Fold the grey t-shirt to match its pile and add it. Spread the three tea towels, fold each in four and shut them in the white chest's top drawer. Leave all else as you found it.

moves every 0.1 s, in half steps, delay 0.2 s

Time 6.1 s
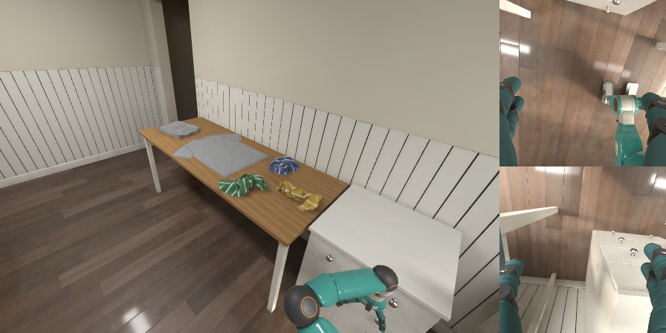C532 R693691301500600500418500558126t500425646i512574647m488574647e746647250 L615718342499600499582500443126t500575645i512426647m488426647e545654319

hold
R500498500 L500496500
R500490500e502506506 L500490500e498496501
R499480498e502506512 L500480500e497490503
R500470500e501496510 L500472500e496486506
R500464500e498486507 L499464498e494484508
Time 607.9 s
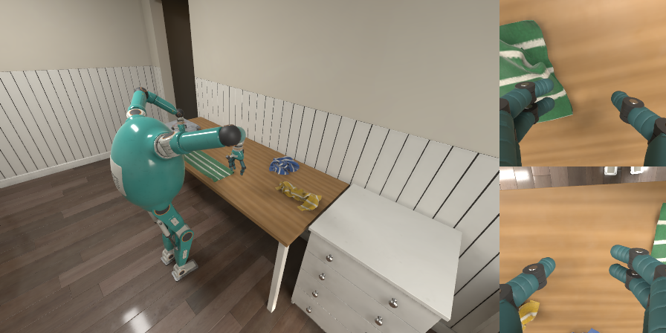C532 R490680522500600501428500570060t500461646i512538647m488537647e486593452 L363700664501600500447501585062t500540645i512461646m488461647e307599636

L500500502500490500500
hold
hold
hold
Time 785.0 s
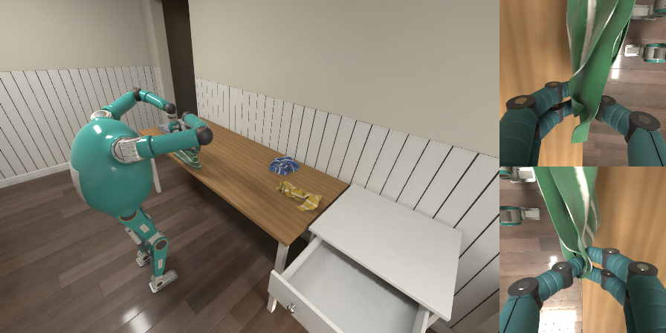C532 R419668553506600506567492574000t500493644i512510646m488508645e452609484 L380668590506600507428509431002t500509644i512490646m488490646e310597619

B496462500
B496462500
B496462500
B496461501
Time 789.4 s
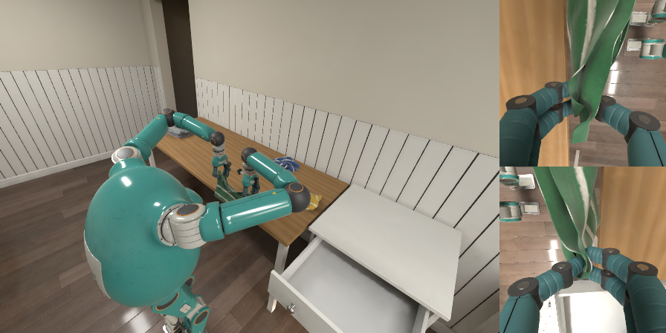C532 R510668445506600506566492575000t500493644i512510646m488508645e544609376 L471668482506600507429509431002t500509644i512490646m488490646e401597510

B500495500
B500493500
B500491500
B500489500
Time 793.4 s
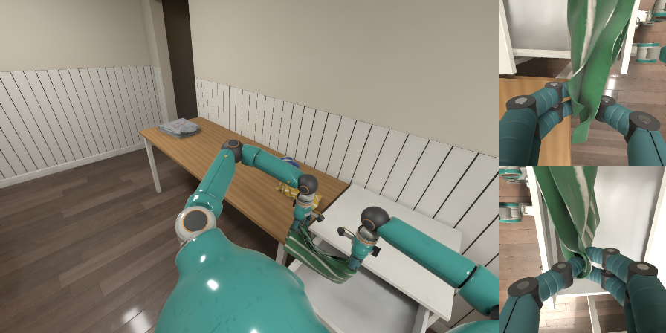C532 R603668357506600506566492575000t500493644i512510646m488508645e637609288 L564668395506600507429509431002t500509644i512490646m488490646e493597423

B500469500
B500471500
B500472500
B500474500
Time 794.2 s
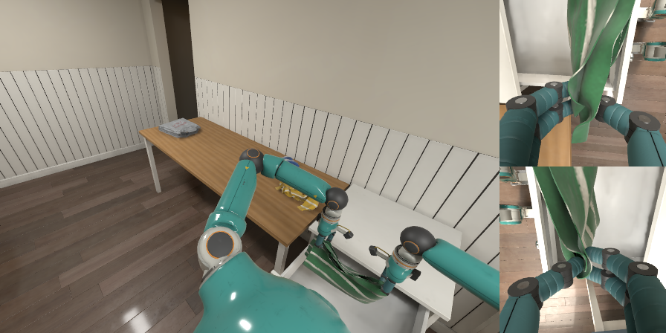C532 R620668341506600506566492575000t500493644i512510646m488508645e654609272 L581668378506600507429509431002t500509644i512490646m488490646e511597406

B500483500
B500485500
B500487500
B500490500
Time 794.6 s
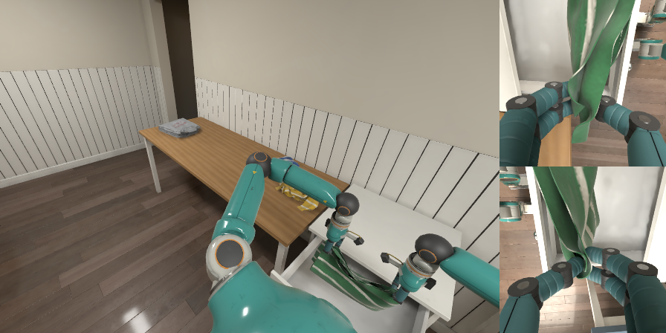C532 R625668336506600506566492575000t500493644i512510646m488508645e658609268 L586668373506600507429509431002t500509644i512490646m488490646e515597402

B500492500
B500494500
B500496500
hold
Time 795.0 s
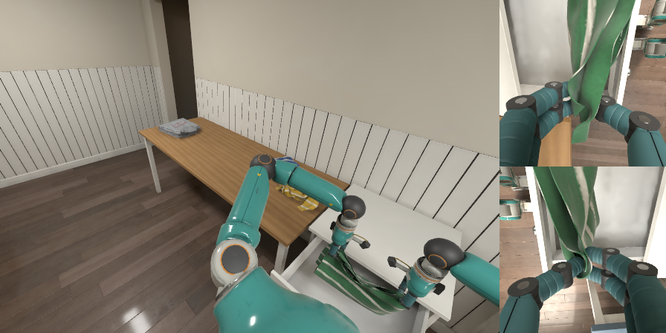C532 R628668333506600506566492575000t500493644i512510646m488508645e662609264 L589668370506600507429509431002t500509644i512490646m488490646e519597398

hold
hold
R497508500 L499508499
R496516496 L497516497
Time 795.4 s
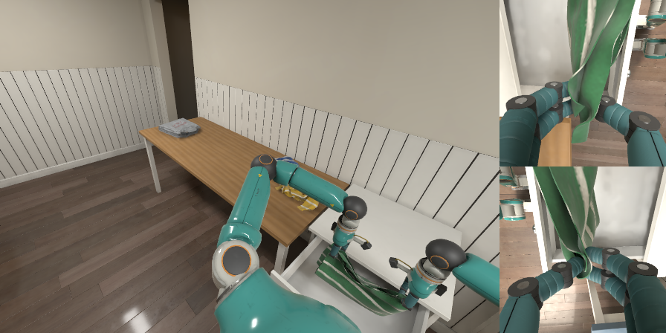C532 R628668333506600506566492575000t500493644i512510646m488508645e663609264 L589668370506600507429509431002t500509644i512490646m488490646e519597398

R493526493 L496526496
R493532493 L494532497499500501500
R490536493499500501500 L494536497
R490538493 L494538497
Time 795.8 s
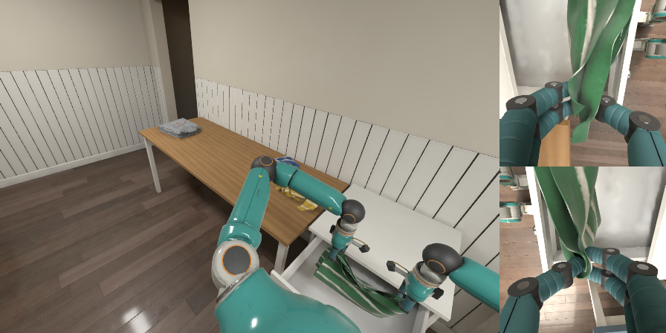C532 R627672332506600506566492574000t500493644i512510646m488508645e663611264 L589672369506600506428509431002t500509644i512490646m488490646e519598398

R493540493 L493540496
R492542491499500501500 L493542496499500501500
R492542491 L496542496
R492540494 L496540496499500501500
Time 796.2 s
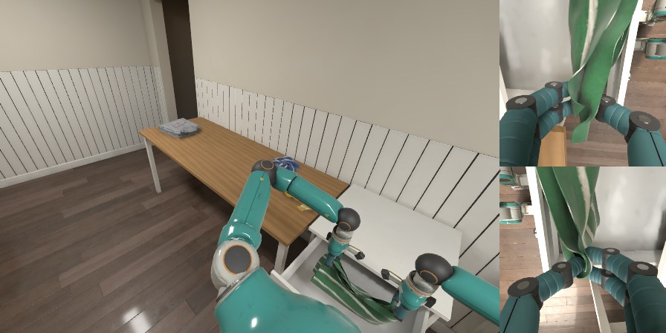C532 R626681330505600505566493574000t500493644i512510646m488508645e663616264 L587681368505600506428508431002t500509644i512490646m488490646e520603399

R493540493 L496540496
R493542493499502501500 L494540497
R494542494 L494542497499500501500
R496540496 L496542496e508518500
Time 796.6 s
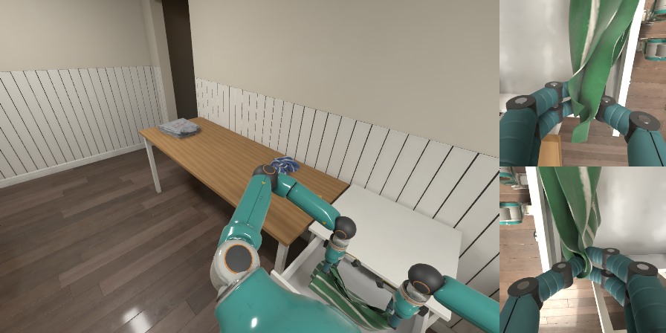C532 R624691328504600504567494574000t500493644i512510646m488508645e663622264 L586691367504600504428506431002t500509644i512490646m488490646e522609400

R494542494499500501500 L496542496499500501500
R494542494497502503500 L496540496497498503500
R494542494e497518503 L496542496
R494542494497502503500 L494544497497498503500
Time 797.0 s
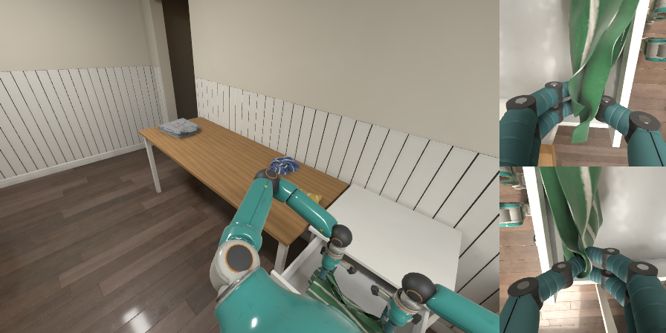C532 R622699327503600503567496574000t500493644i512510646m488508645e663626264 L585699366503600503428504430002t500509644i512490646m488490646e523613400

R496542496497502503500 L494542497497498503500
R496544496497502503500 L497542497497498503500
R499540496499504501500 L499540499499496501500
R501538499499504501500 L500540500499496501500
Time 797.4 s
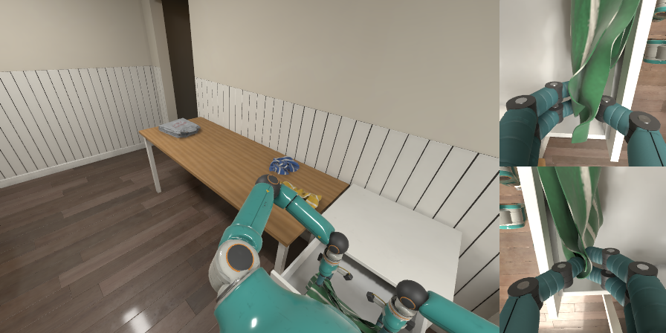C532 R621709326501600501569499573000t500493644i512510646m488508645e662633265 L584709366501600501429501429002t500509644i512490646m488490646e525620400

R506538506497502503500 L506538506497498503500
R511536512497502503500 L511536512497498503500
R517534517499504501500 L517534517499496501500
R519534520499504501500 L521534522499496501500
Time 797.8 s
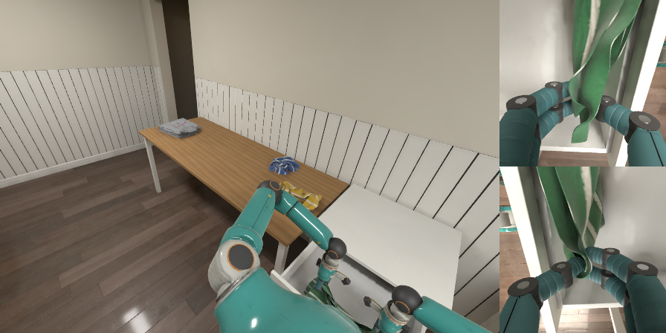C532 R622717327500600499570501571000t500493644i512510646m488508645e661637266 L585717366499600499431499428002t500509644i512490646m488490646e526624400

R521534522497502503500 L522534523499496501500
R522532520497502503500 L521532522497496503500
R522532520500504503500 L519532520
R521530522500504503500 L519530520499498501500
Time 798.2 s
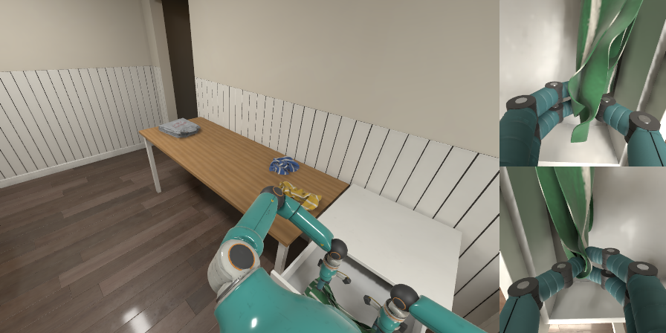C532 R626724331498600497572504570000t500493644i512510646m488508645e660641268 L589724371498600498433497426002t500509644i512490646m488490646e529630398

R521528522499504501500 L519530520497496503500
R521528522497504503500 L521528522497496503500
R522530523497504503500 L522528523499496501500
R523528522499504501500e487510524 L521528522499496501500
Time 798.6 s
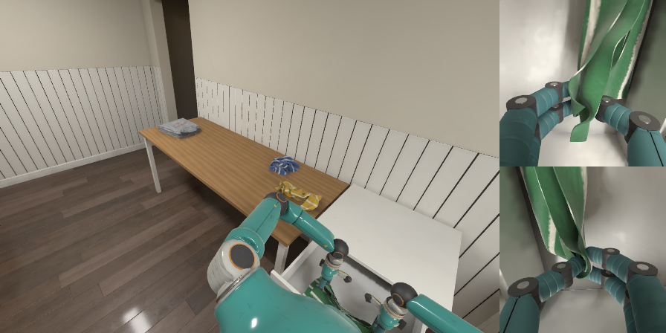C532 R631731336496600496574506567000t500493644i512510646m488508645e657645271 L593731375496600495435494424002t500509644i512490646m488490646e532635396

R523526522499504501500 L521528522499496501500
R522526523497504503500 L521528522497496503500
R522528523 L521526522497496503500
R523526525499502501500 L522526523
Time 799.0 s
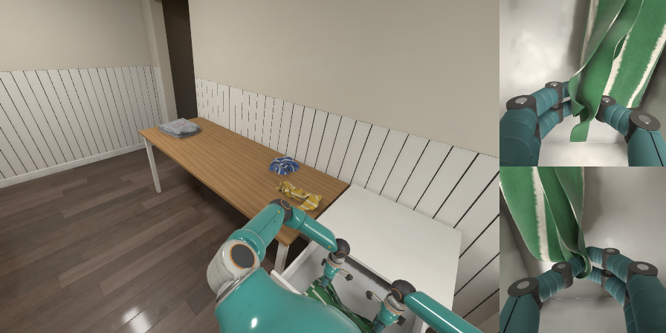C532 R636737341493600493576509565000t500493644i512510646m488508645e653649277 L599738380494600493438491422002t500509644i512490646m488490646e538642392

R523524525499504501500 L522526523500498503500
R523524525496504501500 L521526522498496504500
R523522522496504501500 L519522520497496503500
R521518519 L518518519499496501500
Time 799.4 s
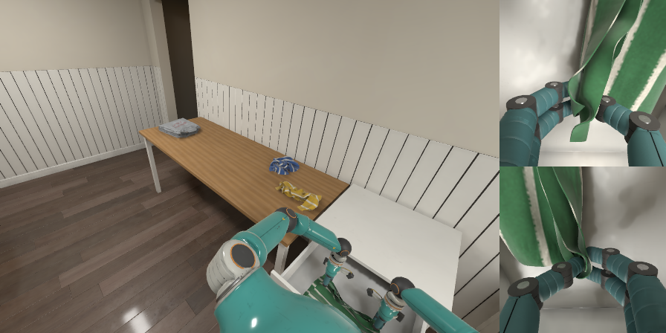C532 R641743346492599491577512562000t500493644i512510646m488508645e648653283 L603743385491599491440488421002t500509644i512490645m488490646e543648386

R514514515500502500500 L514514515
R511510512500502500500 L510510510500498500500
R506506506
L501502501
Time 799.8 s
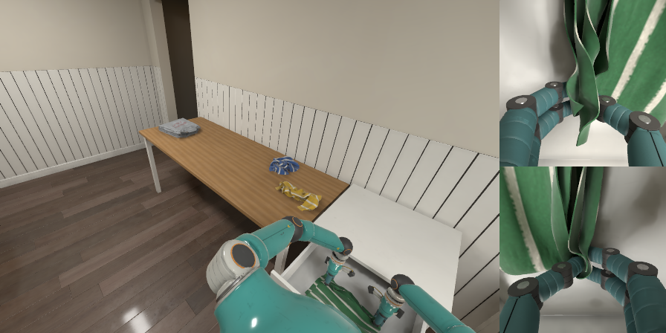C532 R645746350491599490578513561000t500493644i512510646m488508645e643656288 L606746388491599490442487420002t500509644i512490645m488490646e548652381

hold
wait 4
R500502500 L500502500
hold
hold
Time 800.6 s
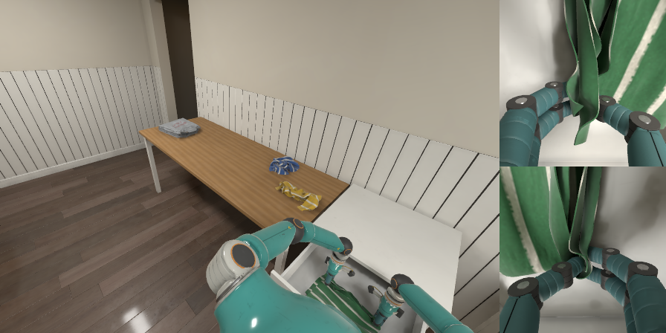C532 R645747350491599490578513561000t500493644i512510646m488508645e642656288 L607747389491599490442487420002t500509644i512490645m488490646e548652381

hold
E500501
E500514
E500532
E500543
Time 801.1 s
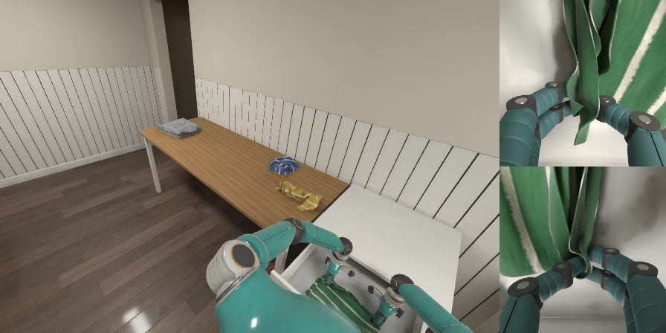C532 R645747350491599490578513561000t500493644i512510646m488508645e642656288 L607747388491599490442487420002t500509644i512490645m488490646e548652380

E500535
hold
hold
hold
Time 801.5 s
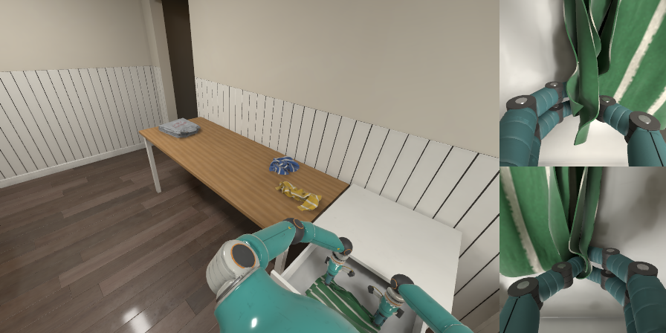C532 R645747350491599490578513561000t500493644i512510646m488508645e642656288 L607747388491599490442487420002t500509644i512490645m488490646e548652380

hold
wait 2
R503492500501500499500 L501490501501502499500
R504482502504498496500 L503480503504502496500
R507474504507498493500 L504474504507502493500
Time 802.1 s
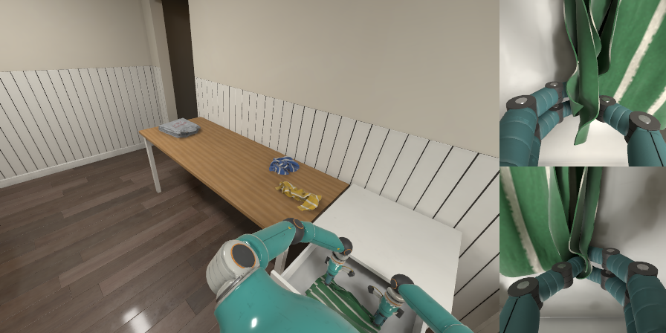C532 R645747350491599490578513561000t500493644i512510646m488508645e643656288 L607747388491599490442487420002t500509644i512490645m488490646e548652381

R510474507509498492500 L504474504509502492500
R512478510509496492500 L507478507510504490500
R514484512510496490500 L510484510510504490500
R515496513510498490500 L511496512509502492500
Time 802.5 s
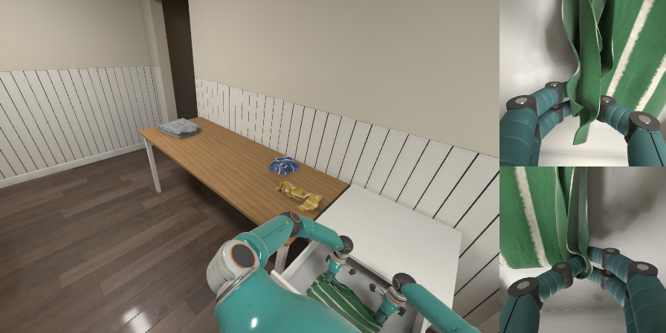C532 R646742351496600495578507562000t500493644i512510646m488508645e646653285 L607742389495600495440493420002t500509644i512490646m488490646e545648385

R518504516510500490500 L514504512510500490500
R519512520510500490500 L514510515510500490500
R521514522510500490500 L515512516510500490500
R518516519510500490500 L515516516510500490500
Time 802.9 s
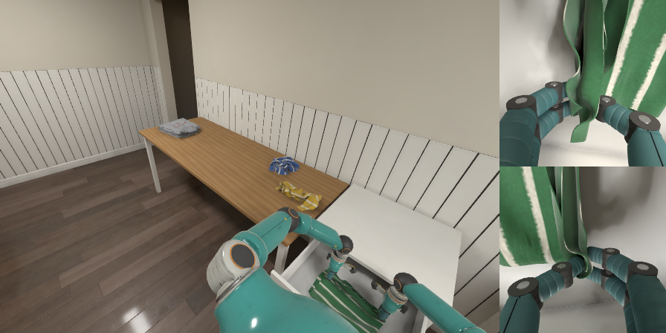C532 R650741355504600504577495564000t500493644i512510646m488508645e648652284 L610741392503600504438505421002t500509644i512490646m488490646e543646387

R517518515509500492500e494504506 L514520515509500492500
R515520513509500492500 L511520512509500492500
R512516513509500492500 L510518510507500493500
R508514509506500494500 L508514509506500494500
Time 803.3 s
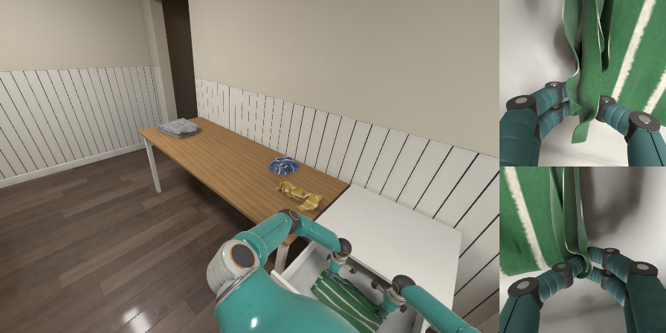C532 R654745359510599510576486563000t500493644i512510646m488508645e646654286 L614745396510599511439514422002t500509644i512490646m488490646e544648386

R506512506504500496500 L504512507504500496500
L504506504503500497500
L501502501
hold
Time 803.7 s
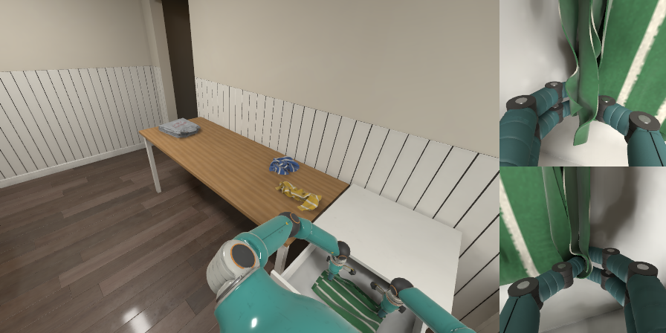C532 R656747361514598515576480562000t500493644i512510646m488508645e645655286 L615747398514598514440520423002t500509644i512490646m488490646e544650385

hold
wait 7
R501500501502500496500t500508496i500491496m500493497 L500500500504500499500t500491496i500507497m500508497
R503500503503500492500t500502499i500496498m500498499 L501500501509500497500t500498499i500502499m500503499
R503500503503498489500t500494501i500502500m500504501 L503498503510502496500t500504501i500498500m500498500
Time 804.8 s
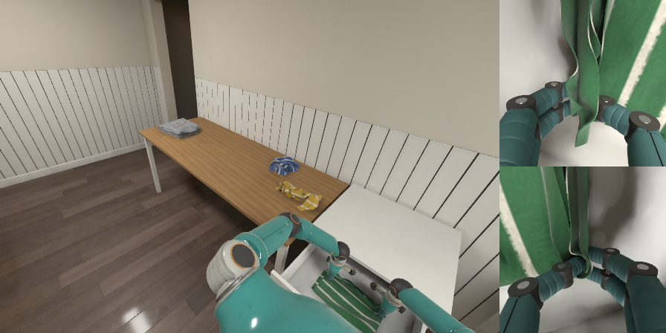C532 R656747361514598515575480562000t500493644i512510646m488508645e645655286 L615747398514598515440520423002t500509644i512490646m488490646e544649385

R501500501503498492500t500494502 L503498503507502496500t500506502i500497501m500497501
R503500503504498493500t500490502i500506500m500507501 L503500503507502496500t500508502i500495501m500495501
R503500503504498496500t500494501i500503500m500504501 L501500501506502494500t500505501i500497501m500497500
R501500501504500496500t500494500i500505500m500505500 L501498501504500496500t500504500i500496500m500496500
